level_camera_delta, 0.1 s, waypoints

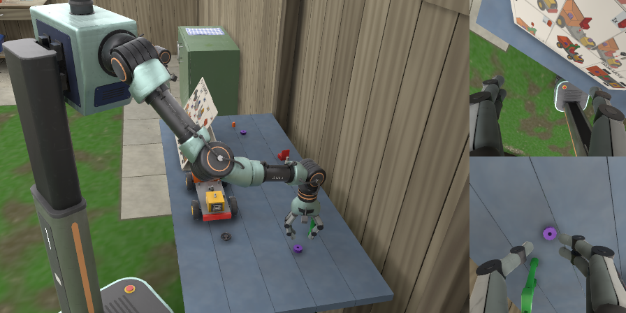R 251 902 1050, 0 100 0, -99 0 14, 39, tips 0 -31 145, 12 25 146, -12 25 146. L -297 788 1768, 0 100 0, 67 0 -74, 126, tips 0 75 145, 12 -74 147, -12 -74 147. Base. Camera 1778, 2 51 86, 100 -4 0

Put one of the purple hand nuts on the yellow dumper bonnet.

R500500501500499500496t500502500i500503500m500503501 L500500501 B500501500
